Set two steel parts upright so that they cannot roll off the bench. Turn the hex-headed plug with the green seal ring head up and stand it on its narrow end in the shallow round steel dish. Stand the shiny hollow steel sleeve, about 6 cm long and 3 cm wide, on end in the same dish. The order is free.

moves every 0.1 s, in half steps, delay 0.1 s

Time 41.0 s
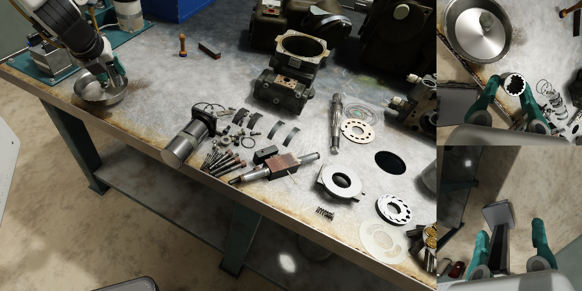C550 R526555217500600500526500404072e462458216 L435604393514589543595476519030e392489356

L418542550517510521500
L436536537512508516500
L460522522510504511500
L482508509505502506500
hold
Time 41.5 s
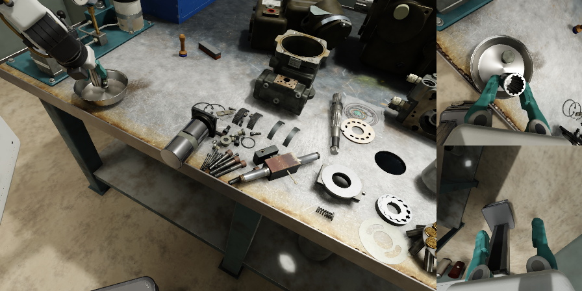C550 R526555218500600500526500404072e462458216 L421612402506586551598487511030e388497358

L499498498
hold
L499500498
L500514500499498498500
L499532498501496497500
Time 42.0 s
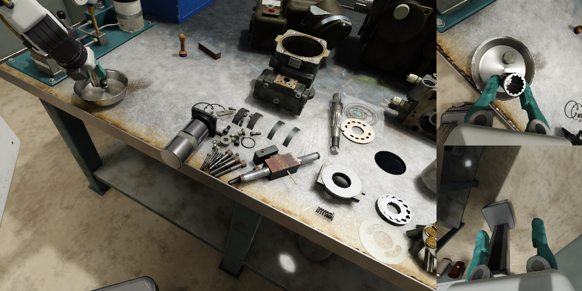C550 R526555217500600500526500404072e462458216 L421613402506586551598487511030e388498359

L499540498501494497500
L499536498
L499526498
L500520496
L500514496
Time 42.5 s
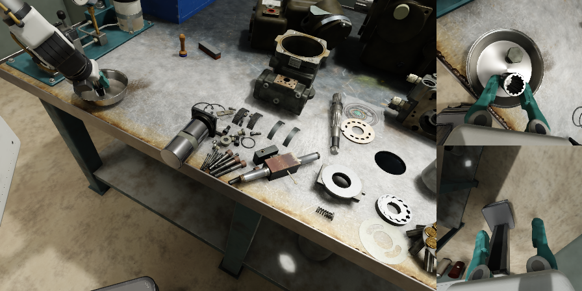C550 R526555217500600500526500404072e462458216 L421621402505586551598486514030e387506361

L501512497e494518501
hold
hold
hold
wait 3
L500498496
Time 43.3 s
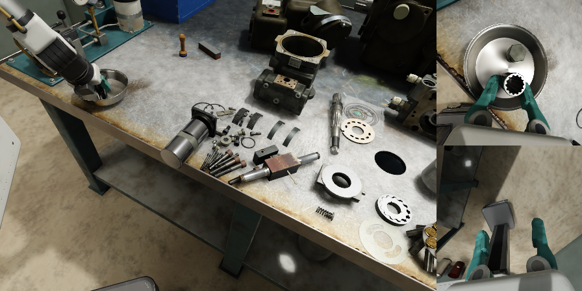C550 R526555217500600500526500404072e462458216 L421623402505586551598486514030e386509361

hold
L501498497
L499498498500498500500
hold
hold
L501498497
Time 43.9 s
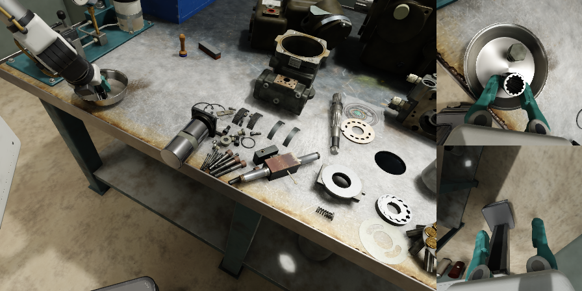C550 R526555217500600500526500404072e462458216 L422623402505586551598486515030e386509361

L501502497
L499504498
L499498498
hold
hold
hold
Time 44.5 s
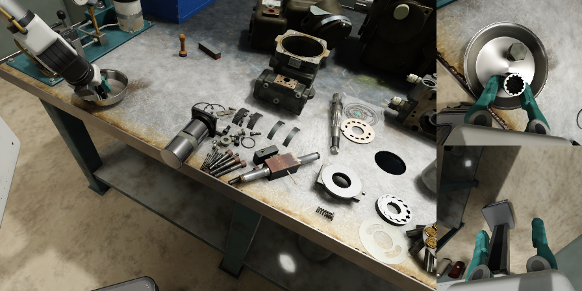C550 R526555217500600500526500404072e462458216 L422623401505586551598486515030e386509361

hold
hold
L500498500500500500530
hold
hold
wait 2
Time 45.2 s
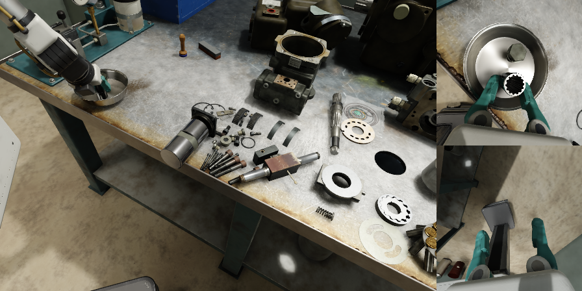C550 R526555217500600500526500404072e462458216 L422623402505586551598486515034e386509362

hold
L499494498
L498476496
L500454496
L505428488496500500500
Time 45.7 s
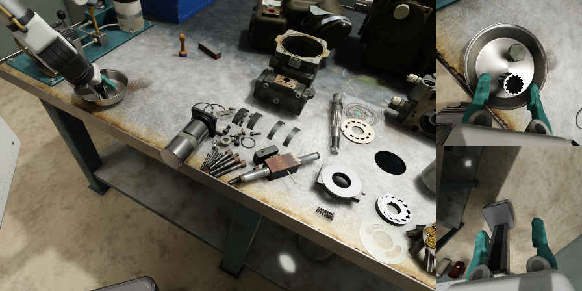C550 R526555218500600500526500404072e462458216 L422621402505586551598486515060e387505361

L513412476489500501500
L522410455480500501500
L531420440474500502500e573392462
L531438440474500502500
L523456453479500502500
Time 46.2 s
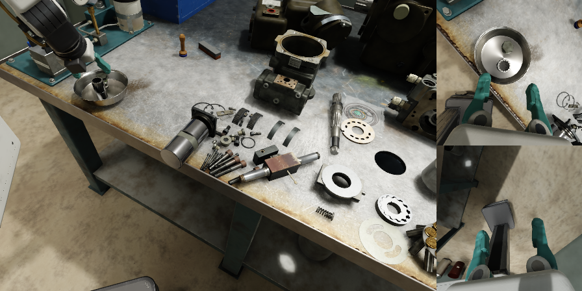C550 R526555217500600500526500404072e462458216 L426602393504592540598489516060e400481353

L513474473
hold
hold
hold
hold
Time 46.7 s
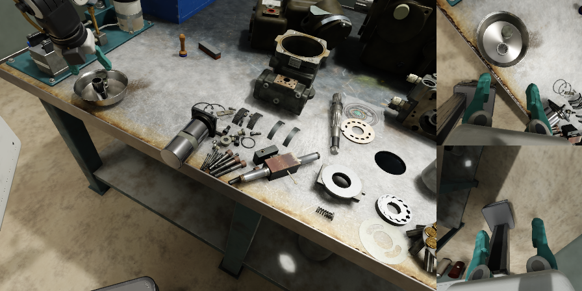C550 R526555217500600500526500404072e462458216 L429597388503594533598491517060e406476350

hold
hold
hold
hold
hold
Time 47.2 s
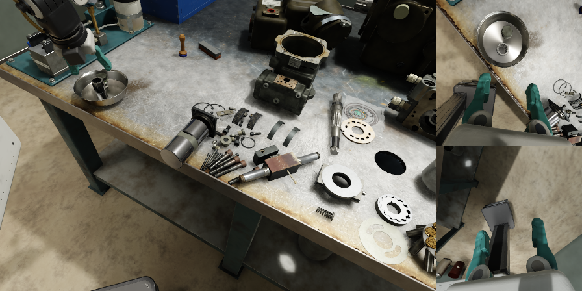C550 R526555217500600500526500404072e462458216 L429597388503594533598491517060e406476350

hold
hold
hold
hold
hold
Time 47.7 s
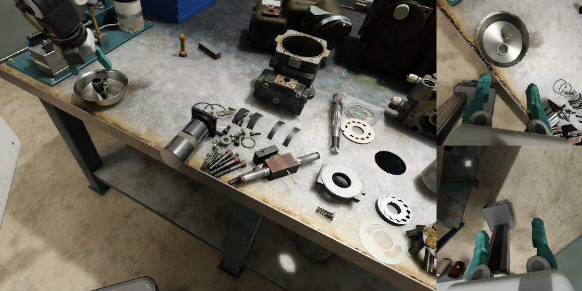C550 R526555217500600500526500404072e462458216 L429597388503594533598491517060e406476350

done
